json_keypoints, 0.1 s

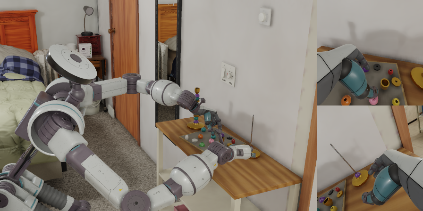R 941 -106 900, 14 85 -50, 99 -16 -1, 59, tips 22 19 153, 30 98 155, 6 98 154. L 901 187 892, 36 -36 -86, -68 -74 3, 37, tips 22 -19 153, 22 -99 154, 8 -54 93. Base. Camera 370 -1829 1787, 10 93 -34, 99 -10 0
{"right": {"points": [924.7, -208.7, 960.1, 902.0, -99.8, 900.2, 979.7, -112.5, 899.5], "thumb": [21.6, 18.6, 153.2], "index": [29.7, 97.6, 154.8], "middle": [5.9, 97.9, 154.3]}, "left": {"points": [858.2, 229.7, 995.1, 882.0, 165.5, 892.5, 920.6, 207.6, 891.0], "thumb": [21.6, -19.3, 153.3], "index": [21.8, -99.2, 154.3], "middle": [8.5, -54.3, 92.8]}, "base": [0.0, 0.0, 0.000]}

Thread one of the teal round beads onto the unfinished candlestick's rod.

{"right": {"points": [924.6, -208.5, 960.2, 902.0, -99.7, 900.3, 979.7, -112.4, 899.5], "thumb": [21.7, 18.5, 153.2], "index": [29.7, 97.4, 154.8], "middle": [5.9, 98.4, 154.5]}, "left": {"points": [830.9, 264.5, 998.6, 858.3, 206.2, 894.9, 889.3, 239.4, 894.3], "thumb": [21.6, -27.3, 153.2], "index": [21.8, -89.2, 154.3], "middle": [8.5, -54.3, 93.0]}, "base": [0.0, 0.2, 0.000]}
